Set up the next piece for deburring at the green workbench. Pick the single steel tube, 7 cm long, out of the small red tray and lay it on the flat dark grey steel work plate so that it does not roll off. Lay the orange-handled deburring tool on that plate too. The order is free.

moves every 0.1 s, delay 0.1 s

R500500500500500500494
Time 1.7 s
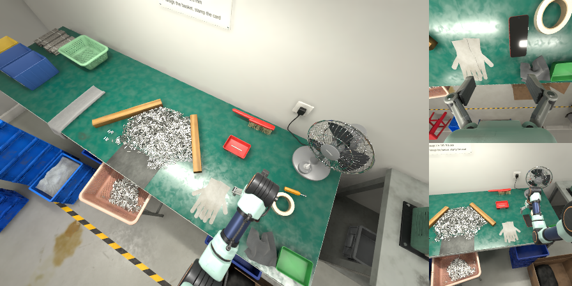C564 R532675273500600500586500449096e490640214

R505499501500502500500
R512497503500504499478
R525493506499510497500
R538489509498517494470
R547486511499523492500
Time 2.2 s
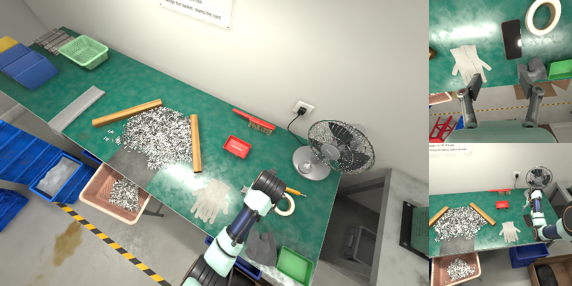C564 R543673276504600498577496437065e496638219

R550486511500527491473
R552486511500529489500
R552485511501531488500
R551485511503532487500
R551485511504531487500
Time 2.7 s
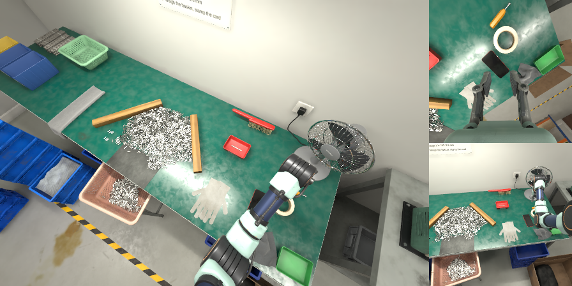C564 R571665282521598493530486406038e509628231

R551485512505530487500
R552485512506529486500
R550486511506526487500
R549486511506523489500
R540487509505517491500
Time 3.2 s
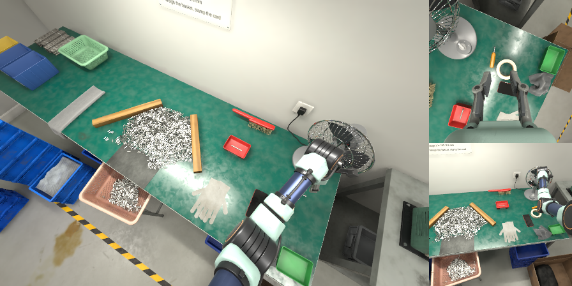C564 R598658288536592487477495403038e524611242

R528491507504510494500
R514496504503505496500
R506498502
hold
hold
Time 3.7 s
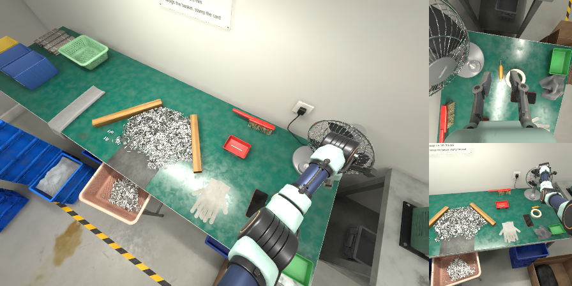C564 R606655290540591486467500406038e528604244

hold
R500502500
R500505500e500504500
R500510500e500510501
R499515500e500515501
R500518500e500517500
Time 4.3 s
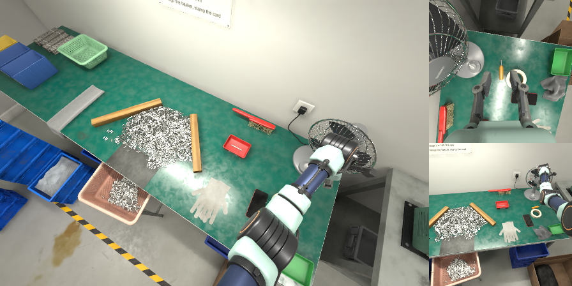C564 R606656290540591486467500405038e528604244

R500522500e500518500
R500523500e501518500
R500520500e500518500
R500516500e500518500
R500516500e500518500
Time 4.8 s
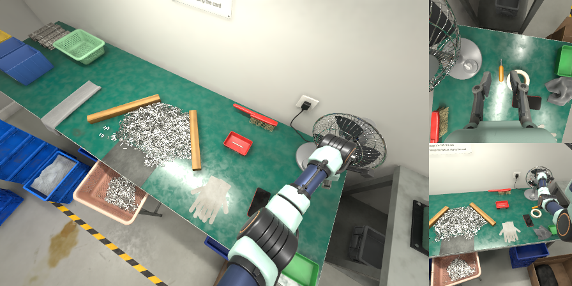C564 R606657290540591486467500405038e528604244

R500519500e501518500
R500518500e501518501
R500518500e500519500
R500517500e500518500
R500519500e500518500
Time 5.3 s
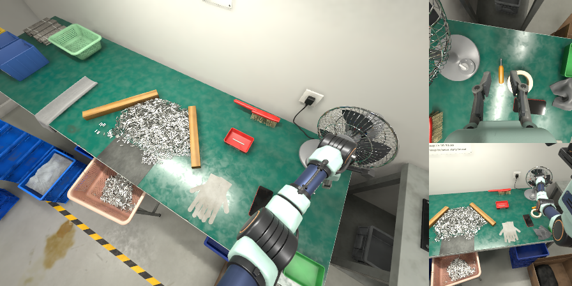C564 R606657290540591486467500405038e528604244

R500519500e501518501
R500518500e500519500
R500518500e500519500
R500519500e500519500
R500518500e501519501
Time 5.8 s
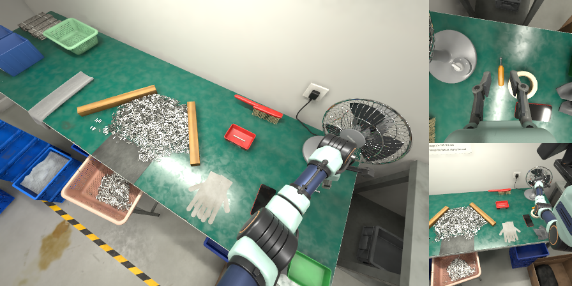C564 R606657290540591486467500405038e528604244

R500519500e501519500
R500519500e500519500
R500518500e500518500
R500518500e500518500
R500517500e500518500
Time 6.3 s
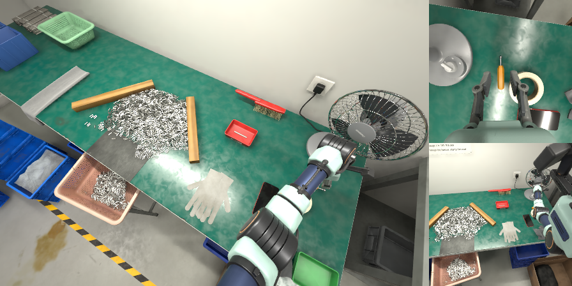C564 R606657290540591487467500405038e528604244

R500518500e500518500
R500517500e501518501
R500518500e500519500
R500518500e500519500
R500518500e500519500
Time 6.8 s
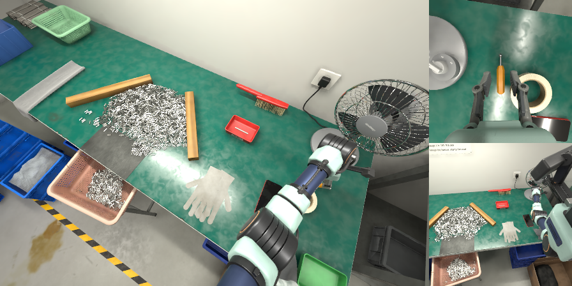C564 R606657290540591487467500405038e528604244

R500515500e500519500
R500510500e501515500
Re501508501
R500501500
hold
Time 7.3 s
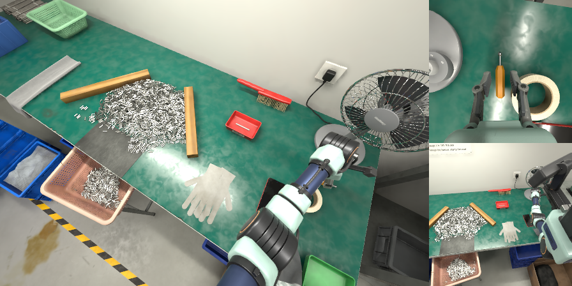C564 R606655290540591487467500405038e528604244

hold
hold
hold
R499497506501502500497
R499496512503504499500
